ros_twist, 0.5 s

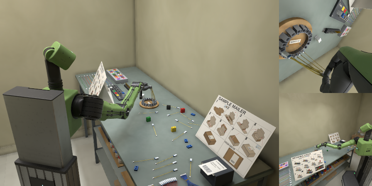R 843 -285 164, 72 -68 -17, 61 73 -31, 0, tips 18 39 106, 19 51 108, 7 43 71, -10 40 63. Base. Camera -906 -676 913, 88 24 -41, 26 -97 -1

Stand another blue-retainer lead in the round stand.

twist: {linear: {x: 0.010, y: 0.007, z: -0.011}, angular: {x: 0.00, y: -0.02, z: 0.01}}
gripper: {position: 0.000}
thumb: {thumb_x: 0.000, thumb_y: 0.000, thumb_z: 0.000}
index: {index_x: 0.000, index_y: 0.000, index_z: 0.000}
middle: {middle_x: 0.000, middle_y: 0.000, middle_z: 0.000}
ring: {ring_x: 0.000, ring_y: 0.000, ring_z: 0.000}
cmd_vel: {linear: {x: 0.000, y: 0.000}, angular: {z: 0.000}}
